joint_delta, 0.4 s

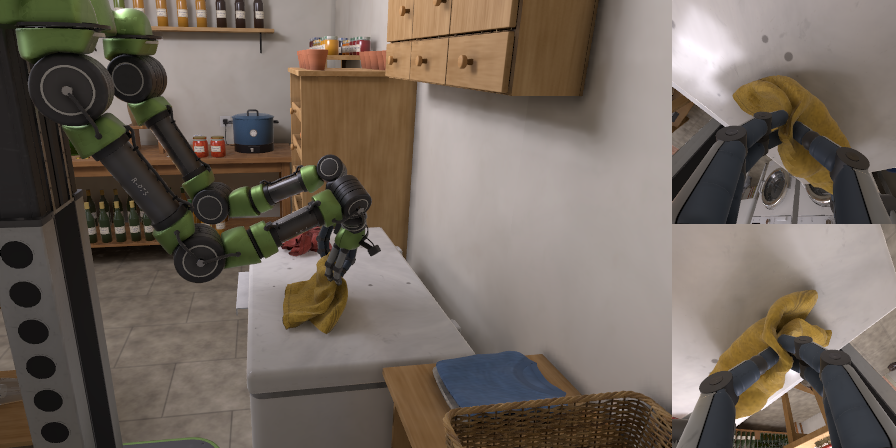R joints -10 24 89 29 -93 154, 571 -63 971, -29 6 -95, -64 -75 15, 0, tips 0 -11 144, 12 2 147, -12 6 147. L joints -10 22 91 27 -93 157, 568 69 972, -29 -6 -96, 69 -71 -16, 1, tips 0 14 145, 12 -4 148, -12 -5 147. Torso joints 688. Base. Camera 416 -1146 1484, 13 94 -32, 99 -14 1

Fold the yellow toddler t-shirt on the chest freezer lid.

R506539389503553465500t500527485i500477487m500477487 L507538390504552466499t500470483i500525485m500523487 B500500500
